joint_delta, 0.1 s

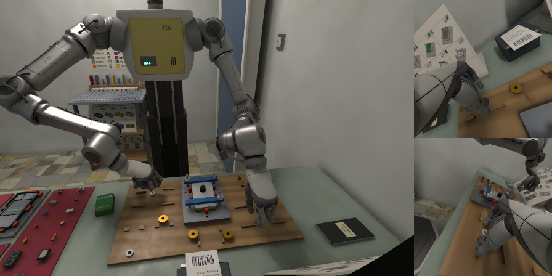R joints 45 46 -82 109 69 -32 -9, 459 -59 33, -18 9 -98, 20 98 6, 16, tips 16 28 122, 17 74 124, 6 47 80, -11 43 72. L joints 23 24 -26 88 10 -68 41, 690 265 74, -1 -2 -100, -99 -12 1, 15, tips 16 -29 122, 18 -73 124, 7 -47 80, -11 -43 71. Torso joints 841. Base. Camera 1088 63 544, -88 14 -45, 15 99 1

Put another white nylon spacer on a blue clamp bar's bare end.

R530492489482571495432499t500500500i500500500m500500500r500500500 L500500500501500500500501t500500500i500500500m500500500r500500500 B500500500
